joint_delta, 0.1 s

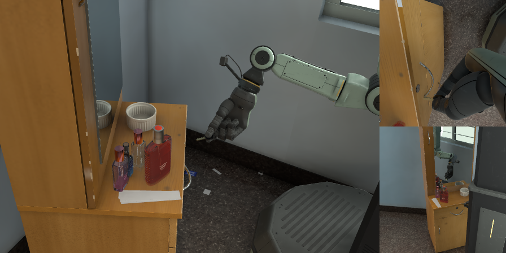R joints -25 -12 112 35 -86 110, 351 315 159, -11 96 -27, 5 -27 -96, 0, tips 22 47 149, 22 66 150, 8 54 75, -13 52 67. Torso joints 482. Camera -312 1089 967, 55 -57 -61, -69 -72 5

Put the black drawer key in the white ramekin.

R485543528444422481500t503511497i502489496m500500500r500500500
